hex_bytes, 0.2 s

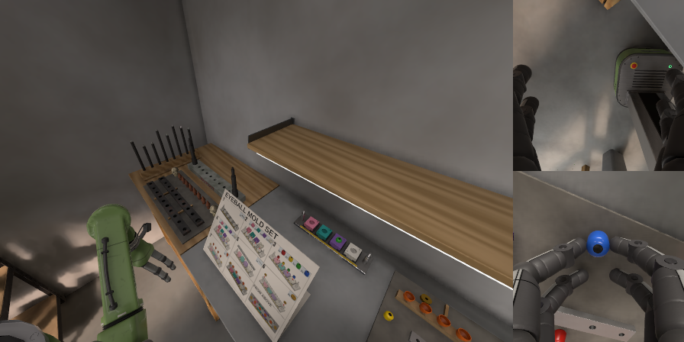R 458 713 -15, 0 100 0, -92 0 39, 21, tips 18 -19 147, 18 19 147, -18 19 147, -18 -19 147. L -353 607 278, 0 100 0, 100 0 -7, 126, tips 18 74 147, 18 -74 147, -18 -74 147, -18 74 147. Base. Camera 744, 0 59 81, 100 0 0

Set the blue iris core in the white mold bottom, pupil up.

800800800800800800F7C8008547DA8007737C88007867D38008807D3800800800800800800000800800800800800800800800800800800800800800800
